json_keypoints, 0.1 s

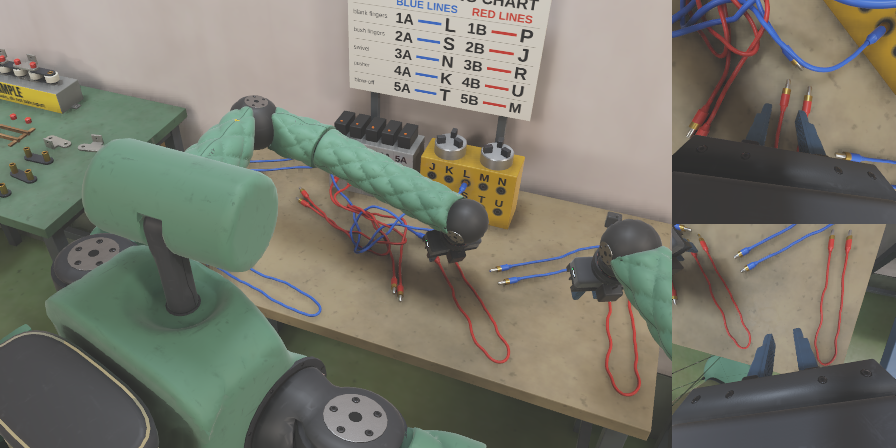R 677 -333 177, 32 27 -91, 65 -76 0, 27. L 735 1 44, 31 39 -87, 79 -62 0, 34. Base. Camera -257 -527 1076, 58 49 -65, 62 -78 -3
{"right": {"points": [638.6, -365.3, 286.4, 661.6, -315.1, 177.4, 691.8, -350.8, 177.3]}, "left": {"points": [698.0, -45.7, 148.4, 756.5, -15.8, 44.4, 713.8, 17.7, 44.1]}, "base": [0.0, 0.0, 0.000]}

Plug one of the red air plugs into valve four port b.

{"right": {"points": [638.5, -364.5, 286.9, 661.5, -314.2, 177.9, 691.6, -349.9, 177.8]}, "left": {"points": [709.0, -32.1, 159.3, 767.4, -2.4, 55.2, 724.7, 31.0, 54.9]}, "base": [0.1, 0.0, 0.000]}
